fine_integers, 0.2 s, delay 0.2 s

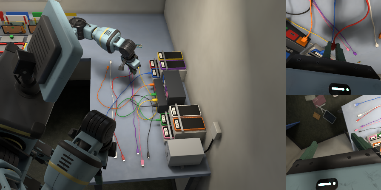R 420 -249 382, 0 0 -100, 0 100 0, 110. L 460 503 93, 17 19 -97, -75 66 0, 15. Base. Camera 523 -656 1184, 1 67 -74, 100 7 7
41952,-24860,38234,-15,31380,31,11000,46037,50284,9306,-12003,26428,1596,1474,0,0,0

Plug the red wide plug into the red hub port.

41970,-24852,38195,-18,31387,34,11000,51734,43978,9664,-6512,28134,924,25,5,1,-1
